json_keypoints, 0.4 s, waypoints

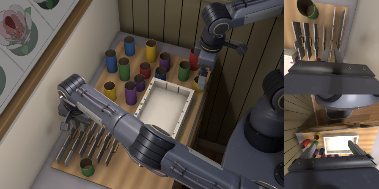R 309 -152 261, 0 0 -100, 0 100 0, 110. L 667 78 87, 6 0 -100, 100 0 6, 18. Base. Camera 235 605 1183, 21 -54 -82, -94 -34 -1
{"right": {"points": [309.6, -152.4, 380.8, 309.3, -217.4, 260.8, 309.3, -87.4, 260.8]}, "left": {"points": [659.7, 77.5, 206.5, 686.2, 77.5, 88.0, 648.4, 77.6, 85.6]}, "base": [0.0, 0.0, 0.000]}

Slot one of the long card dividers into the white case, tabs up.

{"right": {"points": [309.3, -152.3, 380.8, 309.3, -217.4, 260.8, 309.3, -87.4, 260.8]}, "left": {"points": [660.8, 79.3, 168.0, 686.3, 79.0, 49.2, 648.4, 79.0, 47.1]}, "base": [0.1, 0.0, 0.000]}
